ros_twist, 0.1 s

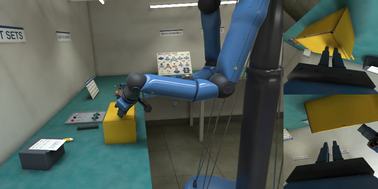R 450 -60 166, 98 -1 -21, 1 100 0, 16. L 570 100 136, 33 -59 -74, 64 72 -28, 16. Base. Camera 489 912 449, -1 -96 -28, -100 3 -6

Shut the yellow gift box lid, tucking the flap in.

right_twist: {linear: {x: 0.000, y: 0.000, z: 0.000}, angular: {x: 0.00, y: 0.00, z: 0.00}}
right_gripper: {position: 0.016}
left_twist: {linear: {x: -0.001, y: 0.000, z: -0.004}, angular: {x: 0.00, y: 0.00, z: 0.00}}
left_gripper: {position: 0.016}
cmd_vel: {linear: {x: 0.000, y: 0.000}, angular: {z: 0.00}}
